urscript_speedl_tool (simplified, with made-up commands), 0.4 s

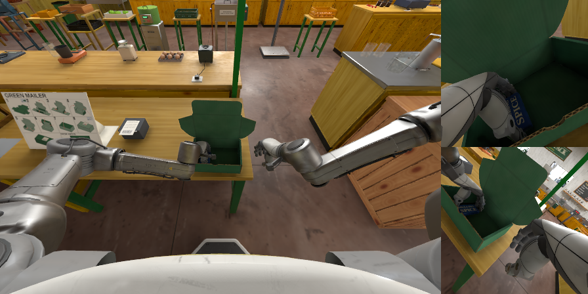R 178 535 357, -3 100 8, -29 -9 95, 34, tips 14 26 134, 25 76 135, 6 76 135, -11 76 131. L -74 642 433, 11 99 0, -5 1 -100, 88, tips 10 2 134, 25 -101 135, 7 -102 135, -11 -102 131. Base. Head 0 52. Camera 1462, 0 78 62, 100 0 0

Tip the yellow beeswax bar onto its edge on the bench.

right: speedl(in_tool([0.000, 0.000, 0.000, 0.00, 0.00, 0.00]), a=5)
right: rq_move(172)
right: set_thumb([0.000, 0.000, 0.000])
right: set_index([0.000, 0.000, 0.000])
right: set_middle([0.000, 0.000, 0.000])
right: set_ring([0.000, 0.000, 0.000])
left: speedl(in_tool([0.000, 0.000, 0.000, 0.00, 0.00, 0.00]), a=5)
left: rq_move(23)
left: set_thumb([0.000, 0.001, 0.000])
left: set_index([0.000, -0.008, 0.000])
left: set_middle([0.000, -0.008, 0.000])
left: set_ring([0.000, -0.008, 0.000])
set_base([0.000, 0.000, 0.000])
set_head([0.00, 0.00])
